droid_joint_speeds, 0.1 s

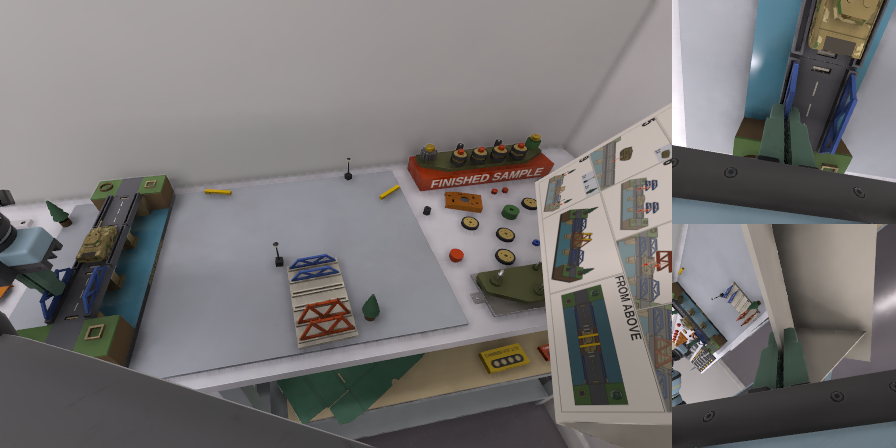R joints 127 62 -83 79 -56 101 -146, 479 -365 1256, 5 51 -86, -7 -86 -51, 3. L joints 83 105 -82 116 -92 71 37, 290 553 958, 6 1 -100, 42 -91 1, 3. Torso joints 481. Base. Head 15 46. Camera 138 21 1404, 67 18 -72, 26 -97 0

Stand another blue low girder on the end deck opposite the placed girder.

[0.00, 0.00, 0.00, 0.01, 0.00, 0.00, 0.01, 0.97, -0.03, -0.11, 0.02, -0.16, 0.10, 0.12, -0.08, 0.97, 0.000, 0.000, 0.000, 0.00, 0.00, 0.00]
